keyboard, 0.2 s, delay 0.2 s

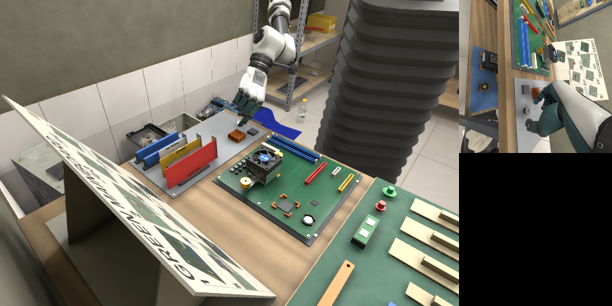R 40 419 693, -46 89 -2, 5 0 -100, 22, tips 15 21 124, 15 72 125, 7 44 74, -10 40 66, -21 40 59. Base. Camera 441, 1 62 78, 100 -1 0

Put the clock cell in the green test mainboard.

> a1 f3 w1 x16 thumb 1 14 -3 index 2 -14 -3 middle 0 0 -2 ring 0 0 -1
